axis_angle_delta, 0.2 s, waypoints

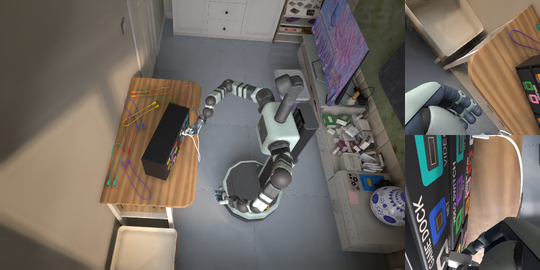R 577 -114 178, 89 44 -6, -15 16 -98, 2, tips 9 28 104, 14 48 106, 6 38 53, -8 36 47. L 416 306 219, 28 -94 -19, -43 -29 86, 24, tips 12 -21 104, 18 -58 106, 3 -57 105, -10 -58 102. Base. Camera 637 867 1658, -10 -54 -83, -99 9 5

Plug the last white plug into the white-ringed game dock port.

right position: 0.2 -0.2 0.0; rotation: -0.04 -0.18 -0.98 0.4; gripper: 0.0; thumb: 0.4 0.9 -0.3; index: 0.1 -1.2 -0.5; middle: 0.0 0.0 0.0; ring: 0.0 -0.1 0.1
left position: 0.1 0.0 0.0; rotation: 0.94 0.35 0.00 0.1; gripper: 2.4; thumb: 0.1 0.0 0.1; index: 0.0 0.0 0.0; middle: 0.0 0.0 0.0; ring: 0.0 0.0 0.0
base: 0.0 0.0 0.0
